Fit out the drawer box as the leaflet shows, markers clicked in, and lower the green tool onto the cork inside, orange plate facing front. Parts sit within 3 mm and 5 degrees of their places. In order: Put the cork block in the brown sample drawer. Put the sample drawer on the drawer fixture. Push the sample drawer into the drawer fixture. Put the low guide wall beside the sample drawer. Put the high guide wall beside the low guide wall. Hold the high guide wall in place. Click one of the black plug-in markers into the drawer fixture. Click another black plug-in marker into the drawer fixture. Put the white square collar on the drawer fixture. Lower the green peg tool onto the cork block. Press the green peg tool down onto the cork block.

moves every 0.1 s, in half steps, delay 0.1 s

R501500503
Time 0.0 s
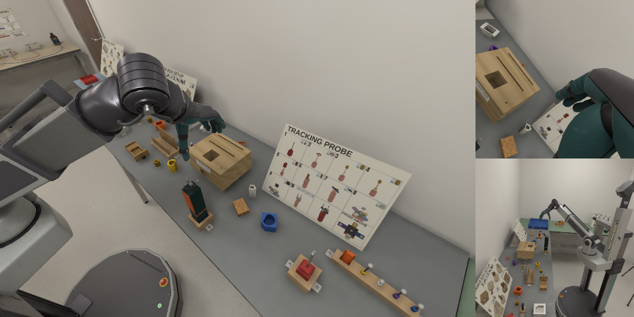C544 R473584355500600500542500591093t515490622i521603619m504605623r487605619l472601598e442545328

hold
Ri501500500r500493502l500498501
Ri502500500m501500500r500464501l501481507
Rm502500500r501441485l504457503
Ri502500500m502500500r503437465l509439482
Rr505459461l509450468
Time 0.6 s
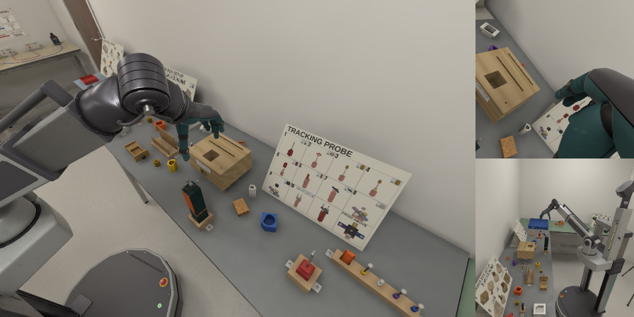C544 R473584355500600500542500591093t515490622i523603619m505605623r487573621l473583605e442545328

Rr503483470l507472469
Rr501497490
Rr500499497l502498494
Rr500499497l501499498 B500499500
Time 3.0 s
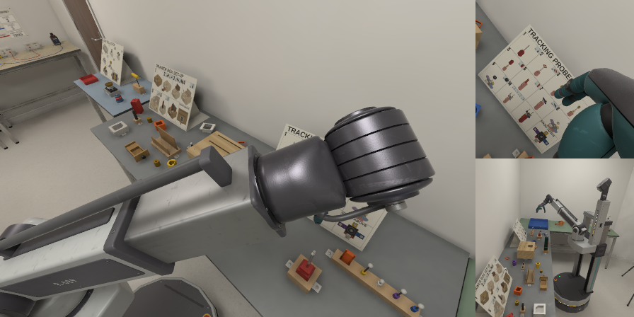C544 R541584311500600500542500591093t515490622i524603619m506605623r491532579l482532570e510545284

B490438501
B491439501
B491440501
B491443501
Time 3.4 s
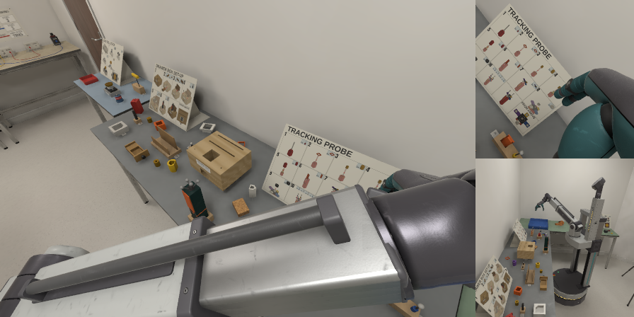C544 R564584296500600500541500591093t515490622i524603619m506605623r491532579l482532570e533545270

B491445501
B492448501
B493451500
B493455500
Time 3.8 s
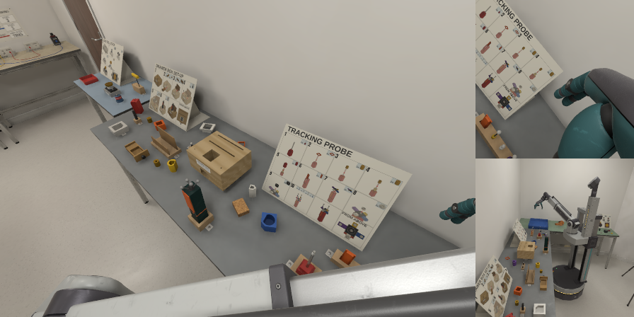C544 R584584283500600500541500591093t515490622i524603619m506605623r491532579l482532570e553545257

B493458501
B494462501
B495467500
B496472500
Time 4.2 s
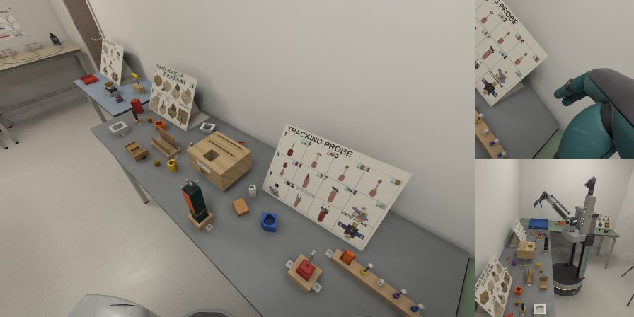C544 R599584273500600500541500591093t515490622i524603619m506605623r491532579l482532570e568545247

B497477500
B497482500
B498486501
B499492501
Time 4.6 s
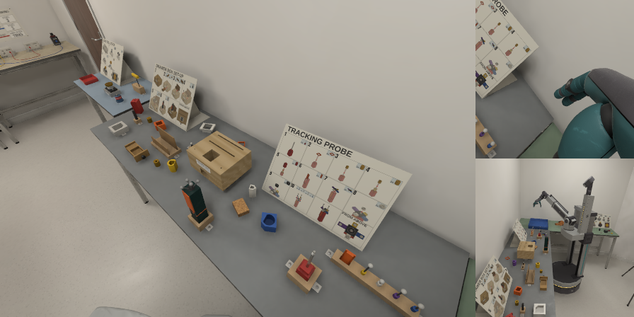C544 R608584268500600500541500591093t515490622i524603619m506605623r491532579l482532570e577545241

B499497500
hold
hold
hold
